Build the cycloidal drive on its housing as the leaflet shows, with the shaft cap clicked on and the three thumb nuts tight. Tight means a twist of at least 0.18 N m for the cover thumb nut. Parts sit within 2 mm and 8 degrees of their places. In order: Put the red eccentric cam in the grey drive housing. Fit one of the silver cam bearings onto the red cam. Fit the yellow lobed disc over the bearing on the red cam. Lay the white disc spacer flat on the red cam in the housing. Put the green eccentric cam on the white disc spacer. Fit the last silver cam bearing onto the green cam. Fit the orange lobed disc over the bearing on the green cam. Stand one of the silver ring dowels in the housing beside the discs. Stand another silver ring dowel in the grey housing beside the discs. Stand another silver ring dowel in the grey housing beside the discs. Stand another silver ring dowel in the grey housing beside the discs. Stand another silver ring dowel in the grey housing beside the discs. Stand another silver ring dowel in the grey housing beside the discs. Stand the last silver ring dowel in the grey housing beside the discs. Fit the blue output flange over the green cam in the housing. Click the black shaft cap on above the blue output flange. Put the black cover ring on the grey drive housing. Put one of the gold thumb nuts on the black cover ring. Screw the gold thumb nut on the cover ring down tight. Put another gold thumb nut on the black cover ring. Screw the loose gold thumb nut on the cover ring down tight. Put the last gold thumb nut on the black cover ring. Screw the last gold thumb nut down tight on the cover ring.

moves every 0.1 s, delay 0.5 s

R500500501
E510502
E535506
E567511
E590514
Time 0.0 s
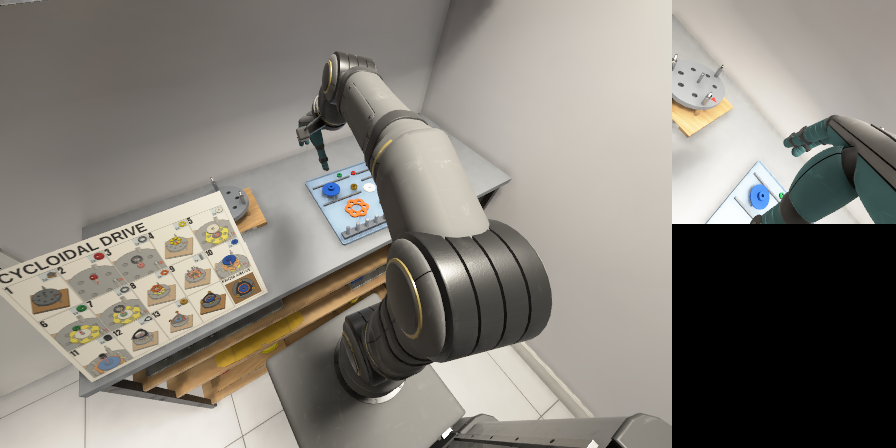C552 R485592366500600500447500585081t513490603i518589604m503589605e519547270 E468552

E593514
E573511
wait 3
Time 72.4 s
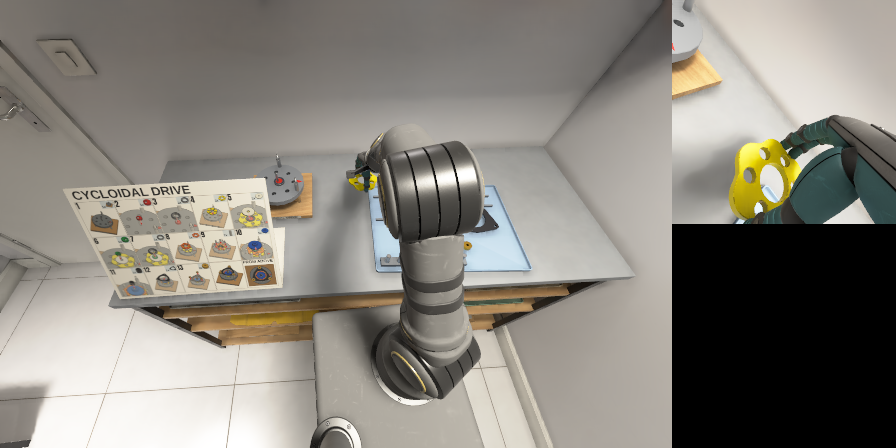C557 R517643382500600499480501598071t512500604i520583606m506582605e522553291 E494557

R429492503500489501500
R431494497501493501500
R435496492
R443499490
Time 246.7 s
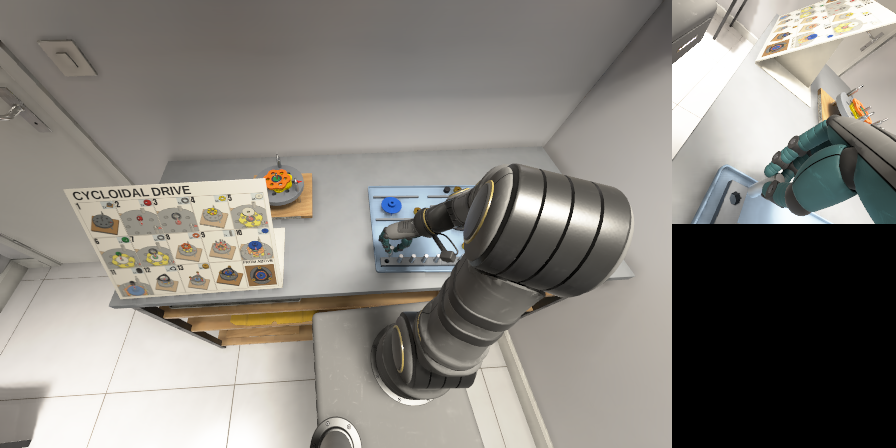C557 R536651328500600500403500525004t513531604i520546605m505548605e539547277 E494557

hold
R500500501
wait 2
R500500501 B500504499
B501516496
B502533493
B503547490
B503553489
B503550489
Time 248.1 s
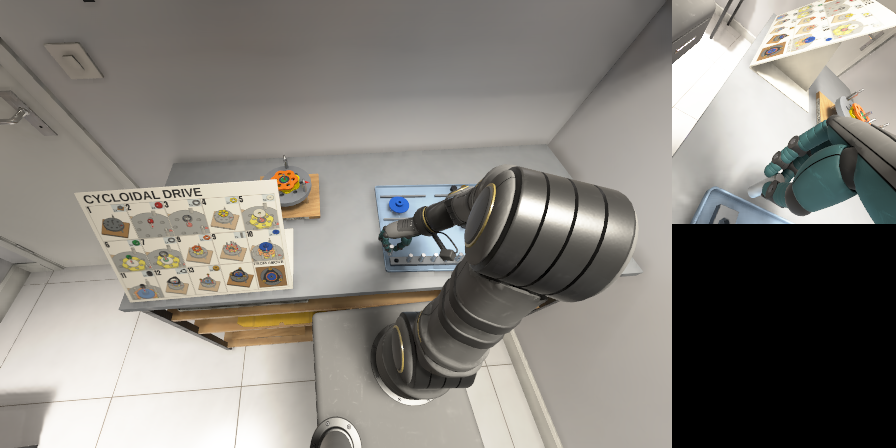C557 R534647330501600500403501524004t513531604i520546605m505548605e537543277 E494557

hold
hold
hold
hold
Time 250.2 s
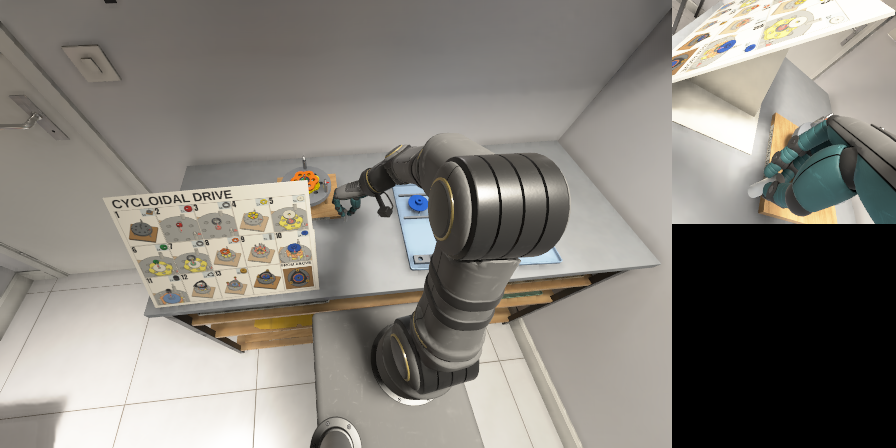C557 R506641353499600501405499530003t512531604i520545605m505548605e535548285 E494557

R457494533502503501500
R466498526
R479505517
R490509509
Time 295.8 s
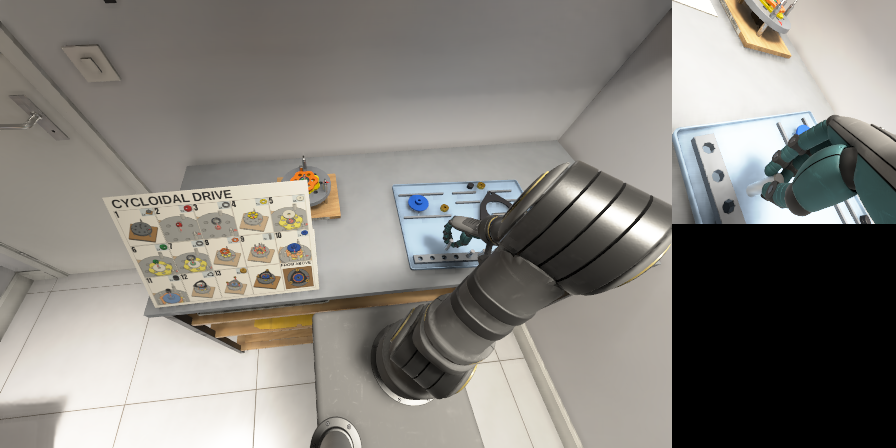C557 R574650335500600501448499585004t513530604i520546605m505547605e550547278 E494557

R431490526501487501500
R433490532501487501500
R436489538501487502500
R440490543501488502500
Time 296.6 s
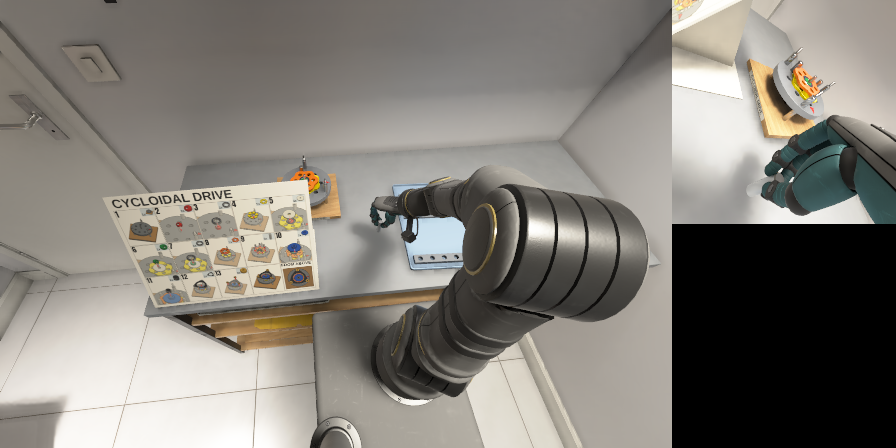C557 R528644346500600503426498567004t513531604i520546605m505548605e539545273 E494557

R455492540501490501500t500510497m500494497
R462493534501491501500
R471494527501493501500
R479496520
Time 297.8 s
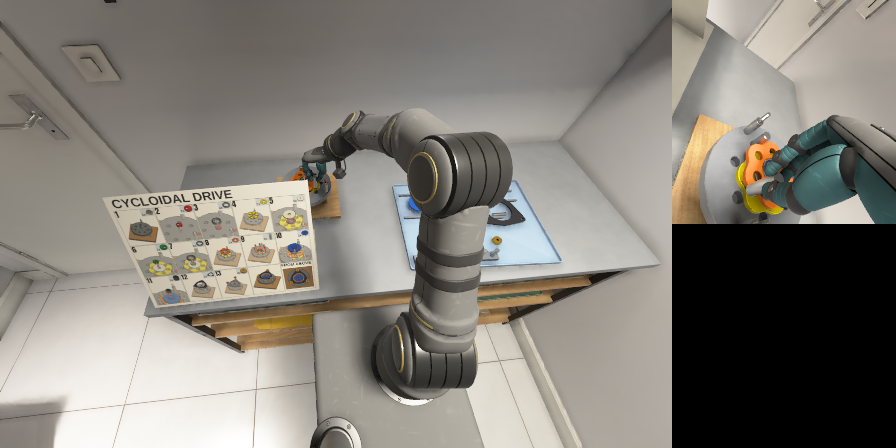C557 R487637378496600504409495541004t513530604i520546605m506548605e536556302 E494557

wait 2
R501501500
R502503500
R502505499
R502507499500501500500
R501507500
R501508500
R501507501
R501507500
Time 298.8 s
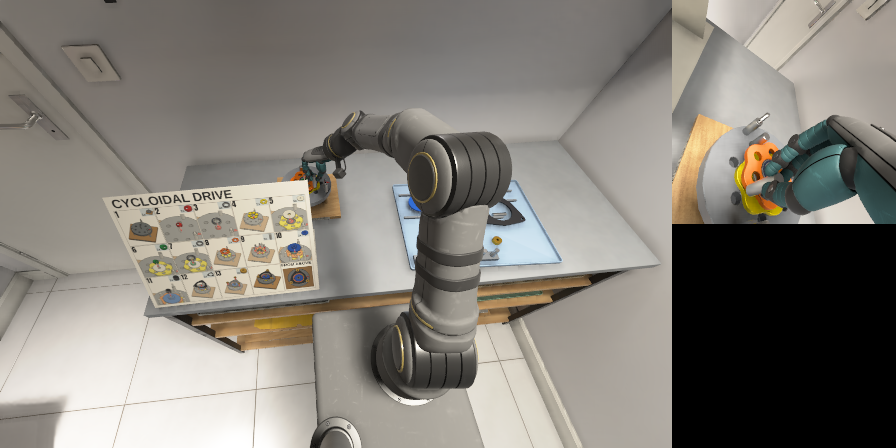C557 R487638379496600504409494541004t513530604i520546605m506548605e536556302 E494557

R500507501
R500507501
R500507501
R500507500
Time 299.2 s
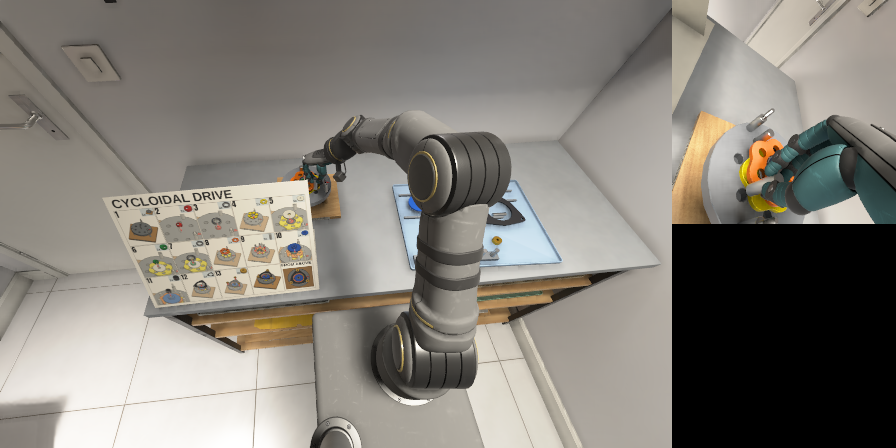C557 R487640378496600505409494542004t513530604i520546605m506548605e536557303 E494557

R500507500
R500507500
R501507500
R501507500
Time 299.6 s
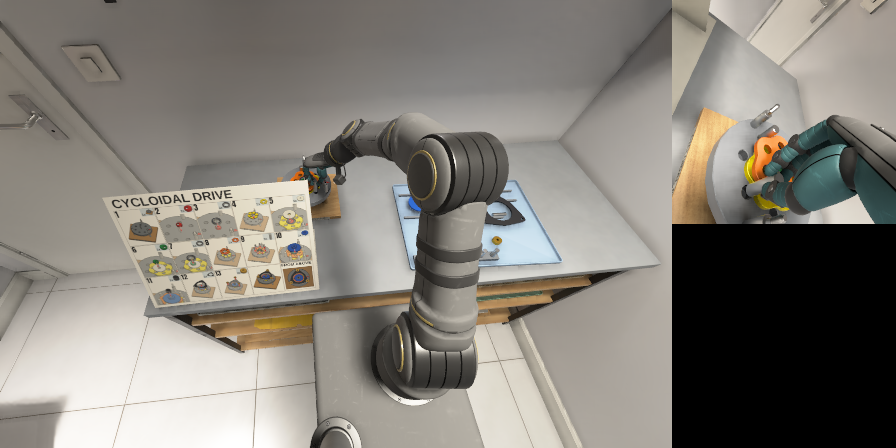C557 R487642378496600505409494542004t513530604i520546605m506548605e536558304 E494557

R501506500
hold
R501502500t499510496i499497499
hold
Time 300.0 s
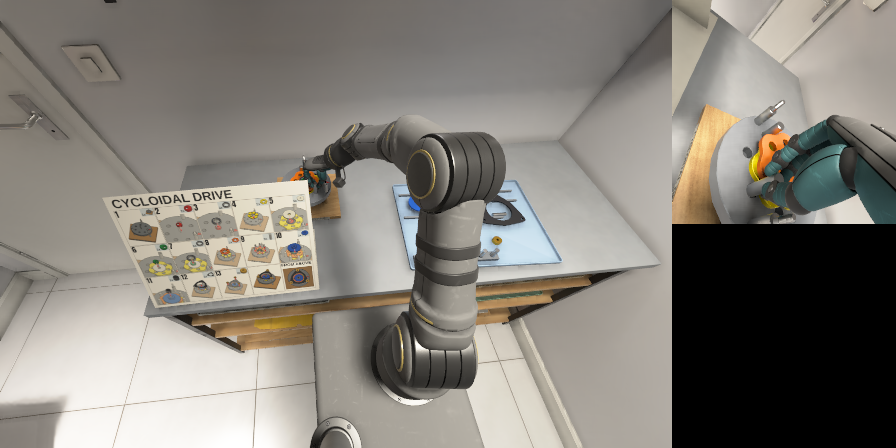C557 R487645379496600505409494542004t513530604i520546605m506548605e536558305 E494557

hold
hold
Rt500506498i499498499m499496498
Rt500501500i500499500m500499500
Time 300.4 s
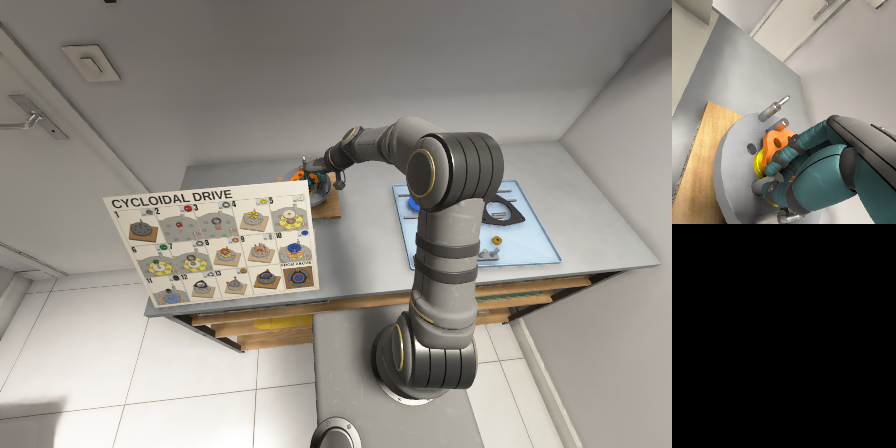C557 R487647379496600505409494542004t513530604i520546605m506548605e537559306 E494557

Rt500499500i500501500m500501500
R500500500t500499500i500502500m501502500
Rt500498500i500502500m500502500
Rt500497500i500503500m500503500
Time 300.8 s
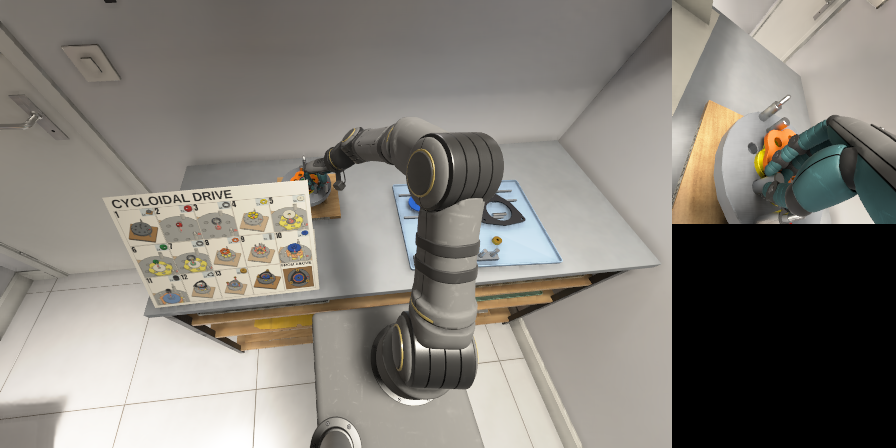C557 R487647379496600505409494542004t513531604i520547605m506548605e537559306 E494557

Rt500494500i500507500m500506500
Rt500496500
Ri500506500m500503500
Ri500502500
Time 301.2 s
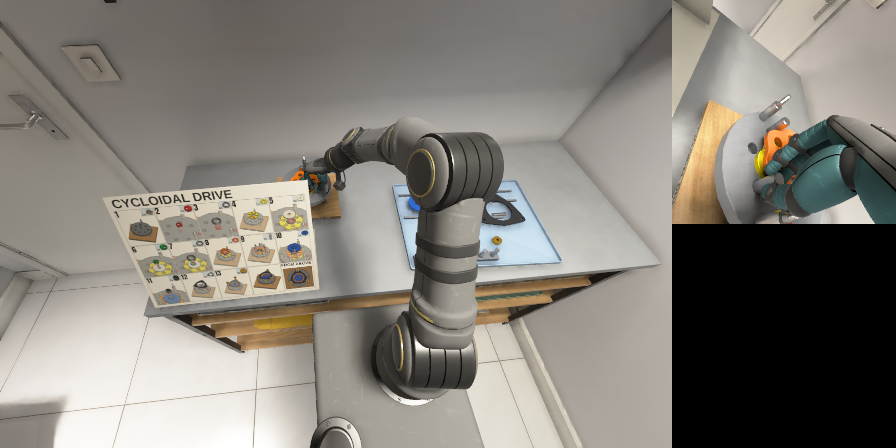C557 R487647379496600505409494542008t513529604i520548605m506550606e537559306 E494557

R501497500
R501490500
R501480500
R503467499
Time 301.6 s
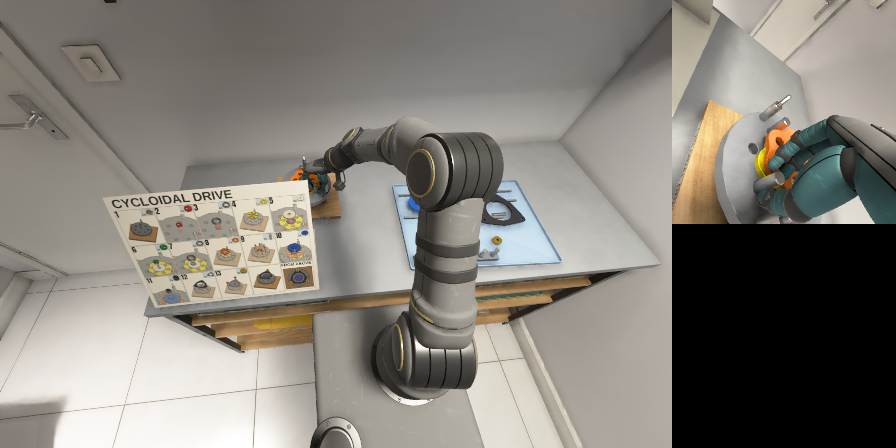C557 R487647379496600505409494542018t513524604i520554605m506555605e537559306 E494557

R511462496500503499500
R529469489499507499500
R546482481499512499500
R558496476499515500500
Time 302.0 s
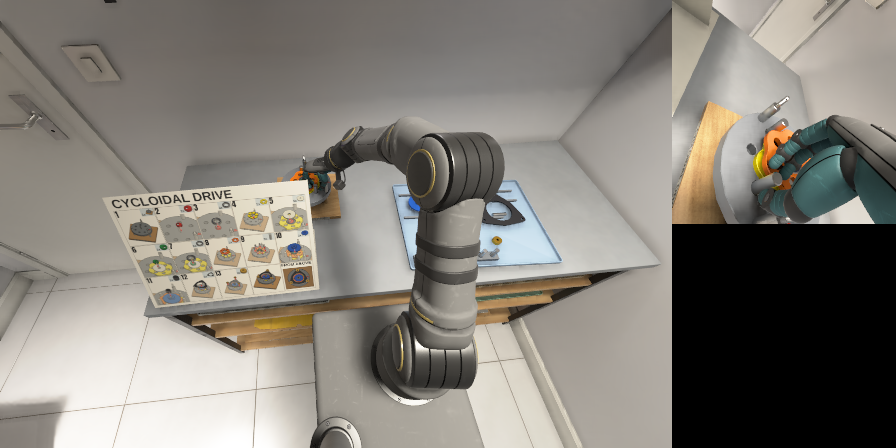C557 R487646379496600505409494542019t513524604i520556605m506555605e537559306 E494557

R562504474499516500500
R563510474499516500500
R564512474498516499500
R564513474498516499500
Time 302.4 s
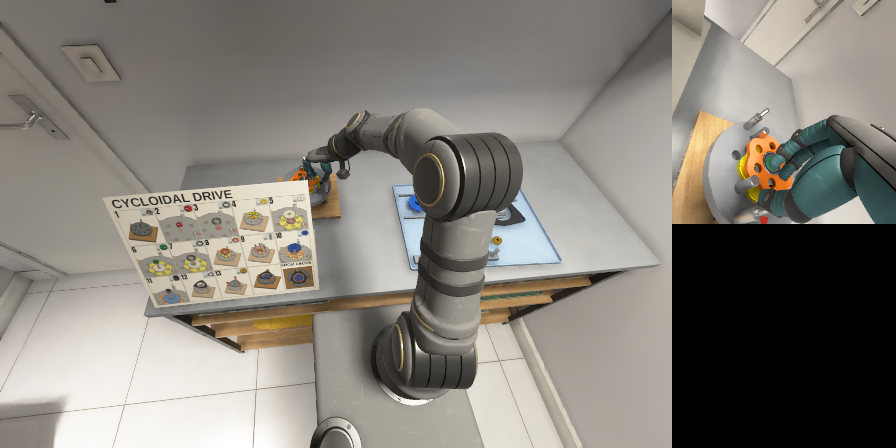C557 R492635377497600505411495546019t513524604i520556605m506555605e537555300 E494557

R564512474498516499500
R563512474499516499500
R563512474499516499500
R563513474499516499500
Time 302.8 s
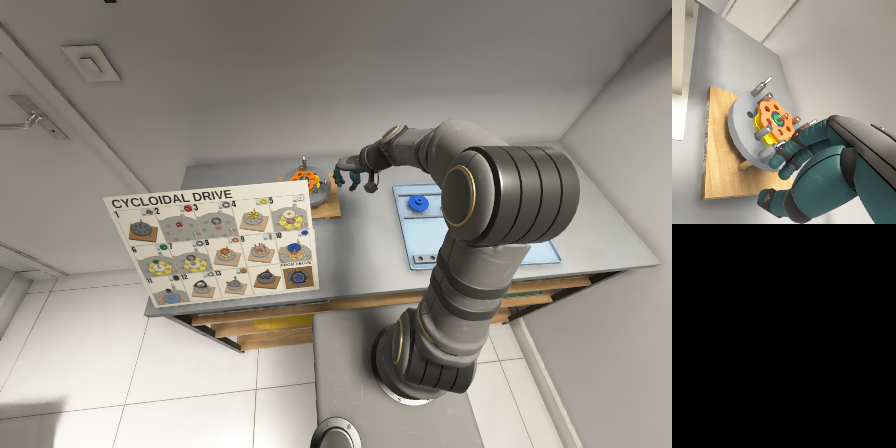C557 R512636368497600505420495560019t513524604i520556605m506555605e540549288 E494557

R563513474498516499500
R563512474498516499500
R563512474498516500500
R563512474499516500500
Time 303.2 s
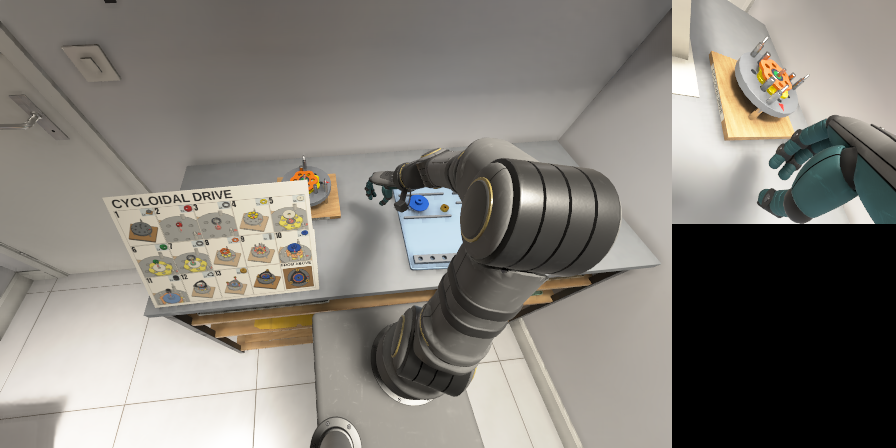C557 R532640360499600504433497574019t513524604i520556605m506555605e542547281 E494557

R563513474499516500500
R563513474499516499500
R562512475498516499500
R559511476498515499500
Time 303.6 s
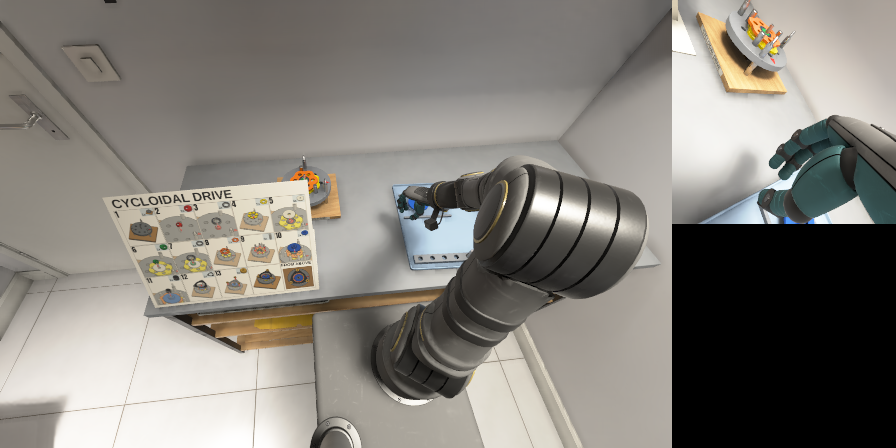C557 R552644351500600502447498585019t513524604i520556605m506555605e543546277 E494557

R553510478499513499500
R545509481499511500500
R536507485499509500500
R526505490499507500500
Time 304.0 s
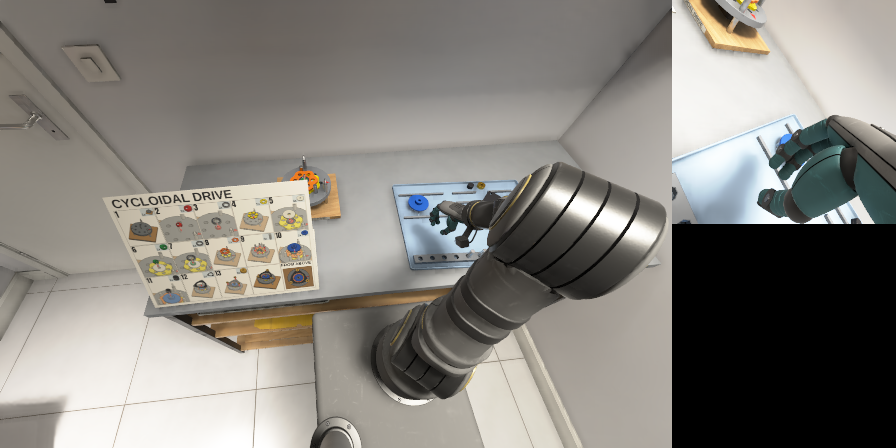C557 R573649343500600502463498593019t513524604i520556605m506555605e547547278 E494557

R517503494
R509502497500503499500
hold
hold
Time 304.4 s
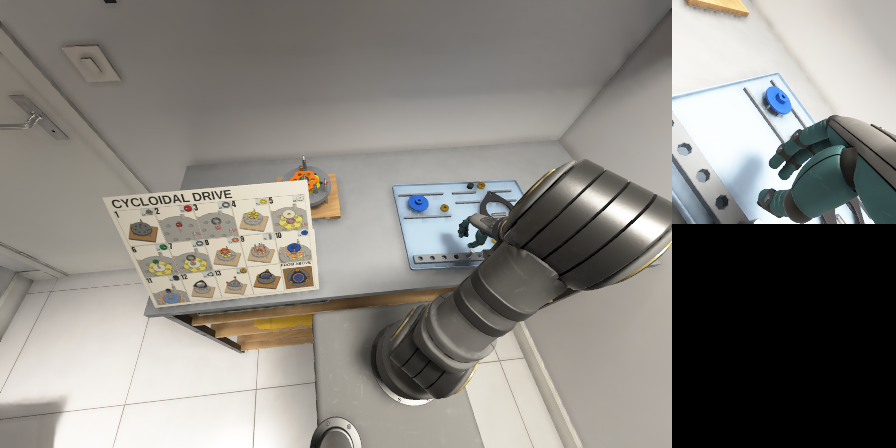C557 R589652335500600500477500597019t513524604i520556605m506555605e553548280 E494557

hold
hold
hold
hold
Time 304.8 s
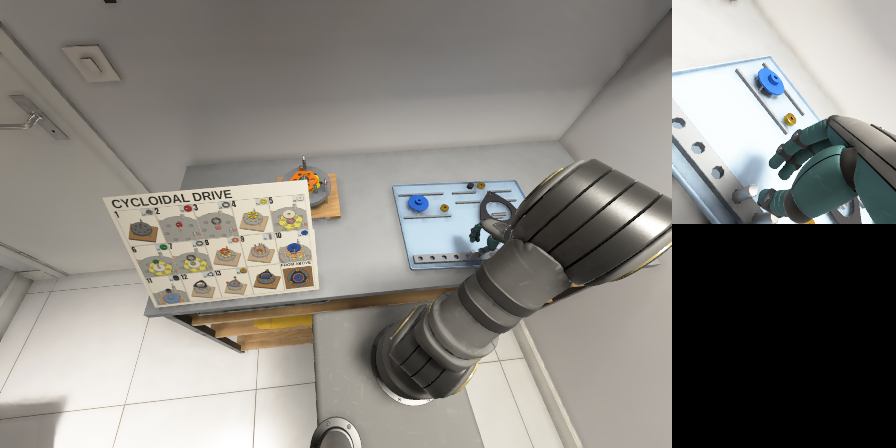C557 R595653333500600500482500598019t513524604i520556605m506555605e556549281 E494557

R499500501
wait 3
R499505500500499500500
R499510500500497501500
R499516500
R500518500500497501500
R500518500
R500516500
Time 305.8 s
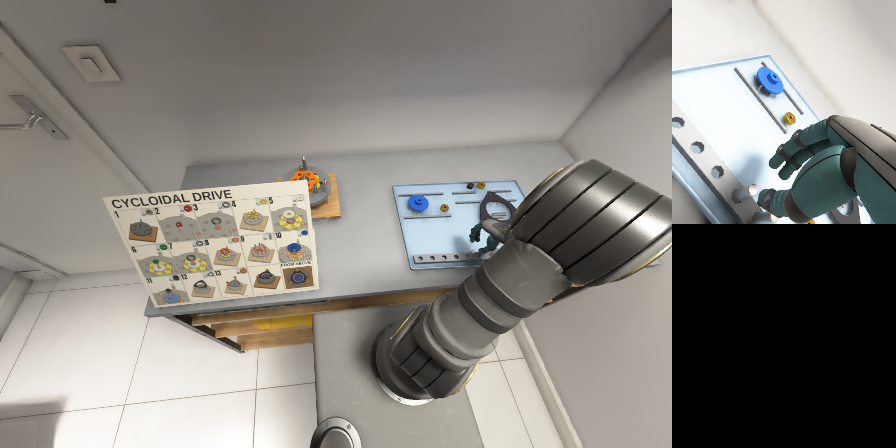C557 R595653333501600500482500598019t513524604i520556605m506555605e556549281 E494557

R500512500
R500508500
R500505500
hold
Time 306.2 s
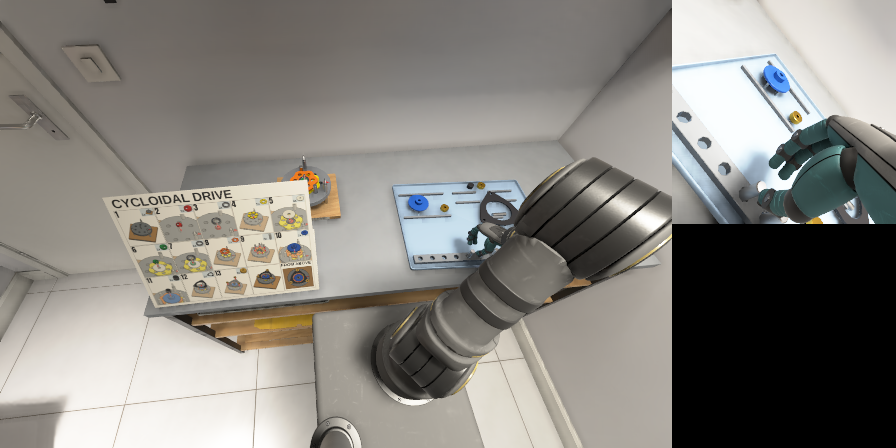C557 R595657333500600500480500598019t513524604i520556605m506555605e559551283 E494557

hold
hold
Rt500503500i500498500m500497500
Rt500505500i500495500m500494500
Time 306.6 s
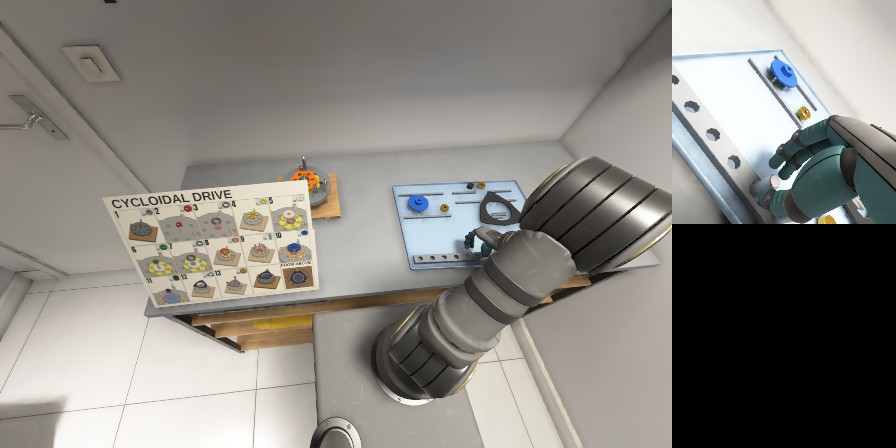C557 R595662333500600500479500598019t513524604i520556605m506555605e562553285 E494557

hold
Rt500504500i500495500m500494500
Rt500504500i500495500m500494500
Rt500504500i500495500m500494500
Rt500499500i499495500m500500499
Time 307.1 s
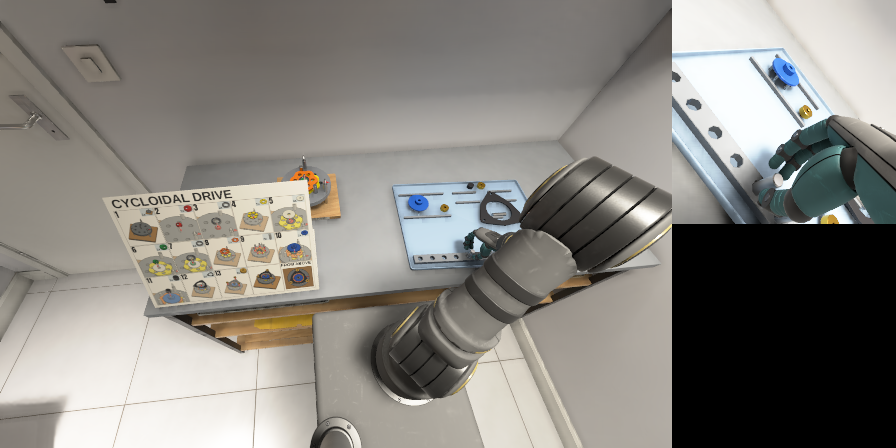C557 R595662333500600500479500598017t513525604i520555605m506554606e562553286 E494557

Ri499494500
Rt500505498i499499499m499496498
R499498501t501511497i499498498m499493498
R500496501t501512497
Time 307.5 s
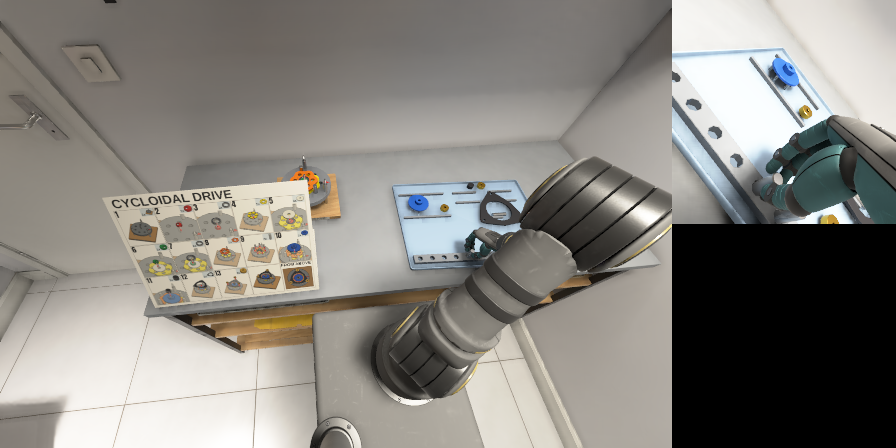C557 R595662333500600500479500598007t513529605i521549605m506548606e562553286 E494557

R500493501i499497499
R500489500t500509498
R500485500
R499482500
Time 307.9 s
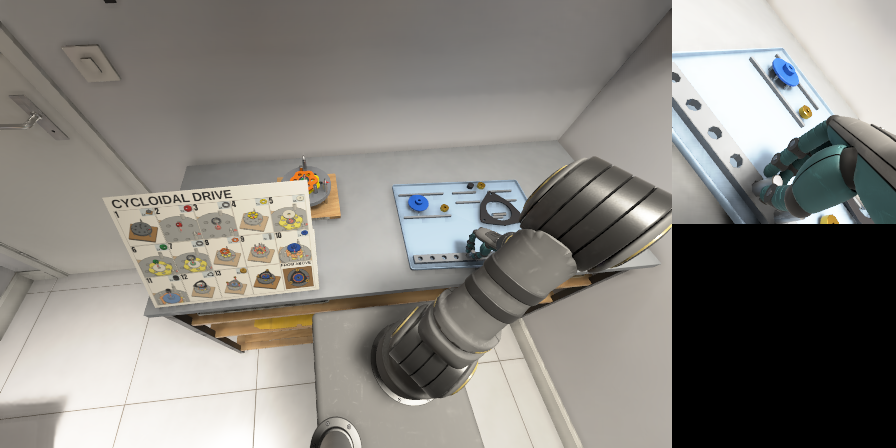C557 R595662333500600500479500598006t513528605i520546606m505547605e562553286 E494557

R498480501
R495479504500499500500
R483481511500496500500
R468484519500494500500
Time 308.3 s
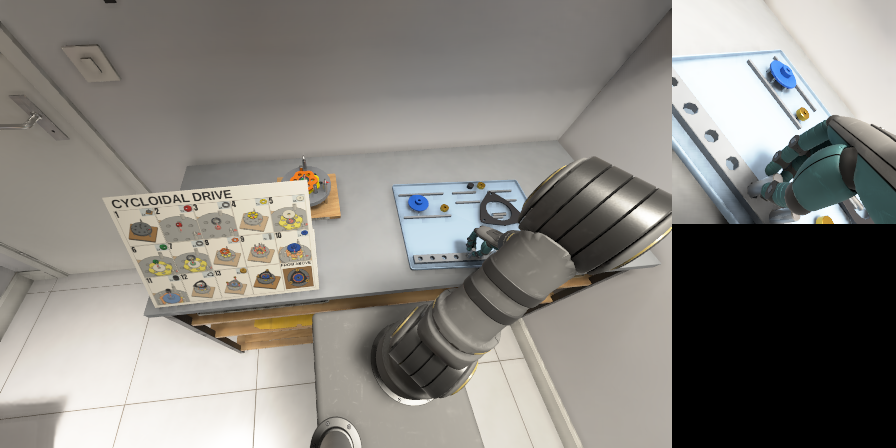C557 R595660333500600500479500598005t513530605i520547606m505546606e561552285 E494557

R453488527500491500500
R443489532501490500500
R439489535501489500500
R437489536501489501500
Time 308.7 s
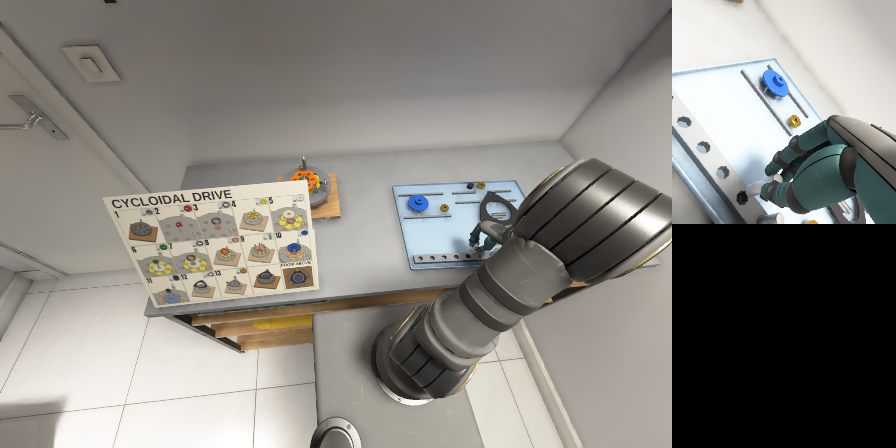C557 R594654333500600500478500598005t513530605i520547606m505546606e557550282 E494557

R437489536501489501500
R437490536501488501500t499509497m500495498
R437489536501488500500
R437489536501488500500
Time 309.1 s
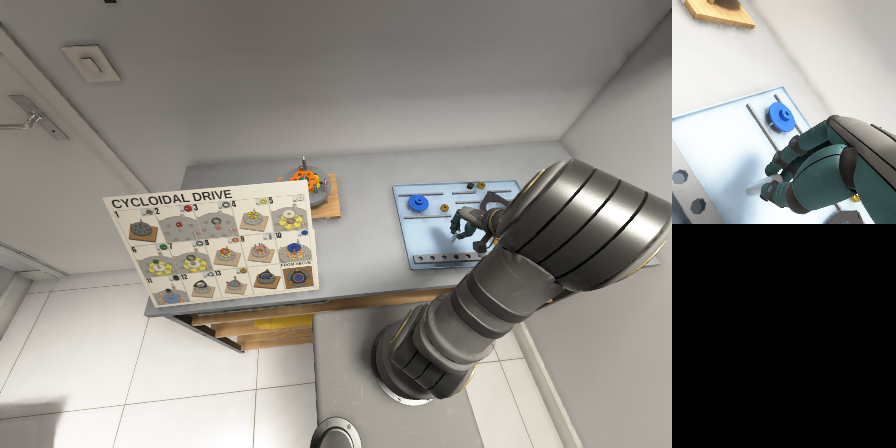C557 R579649342500600500469500595005t513530605i520547606m505546606e551548280 E494557

R437489536501489500500t499510496i499495498m500494497
R436489535502489501500t499509497
R437489536502489501500
R437489536502489501500t500511496
